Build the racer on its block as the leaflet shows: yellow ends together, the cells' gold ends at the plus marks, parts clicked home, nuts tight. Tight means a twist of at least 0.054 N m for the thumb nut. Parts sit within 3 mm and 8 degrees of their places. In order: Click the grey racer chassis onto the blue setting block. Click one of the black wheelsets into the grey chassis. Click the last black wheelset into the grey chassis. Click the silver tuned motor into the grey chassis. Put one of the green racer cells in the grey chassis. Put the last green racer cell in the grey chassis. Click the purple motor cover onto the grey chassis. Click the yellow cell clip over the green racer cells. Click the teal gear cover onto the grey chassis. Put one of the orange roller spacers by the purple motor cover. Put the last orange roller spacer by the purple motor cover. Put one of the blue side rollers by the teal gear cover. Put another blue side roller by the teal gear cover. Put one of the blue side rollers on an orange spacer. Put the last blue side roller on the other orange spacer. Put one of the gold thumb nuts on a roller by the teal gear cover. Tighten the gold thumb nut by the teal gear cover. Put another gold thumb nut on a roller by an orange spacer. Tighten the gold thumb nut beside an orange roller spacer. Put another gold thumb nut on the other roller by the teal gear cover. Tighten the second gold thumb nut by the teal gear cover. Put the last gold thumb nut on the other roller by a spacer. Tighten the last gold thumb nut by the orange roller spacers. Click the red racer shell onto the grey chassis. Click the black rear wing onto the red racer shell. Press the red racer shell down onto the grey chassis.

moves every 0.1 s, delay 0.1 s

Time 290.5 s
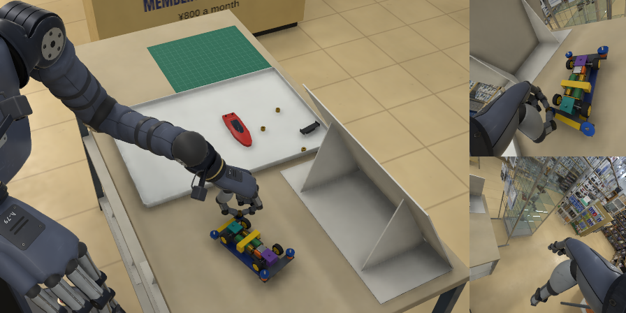C545 R453633337500600500590500457096t515488623i521606624m504606625r487607622l472604602e377615294 L504742454500600500400500497001t519466607i519444608m507455569r490458563l478459557e420711506

hold
Lt498491496i502508495
hold
Lt498491496
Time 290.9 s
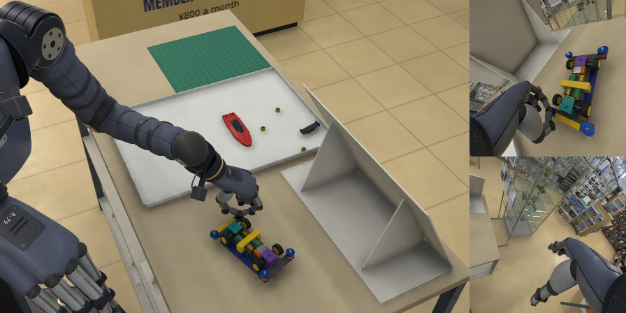C545 R453633337500600500590500457096t515488623i521606624m504606625r487607622l472604602e377615294 L504742454500600500400500497001t517466607i520443608m507455569r490458563l478459557e420711506

hold
Lt498500500i503500500
Lt497502499i504497499
Li503496499
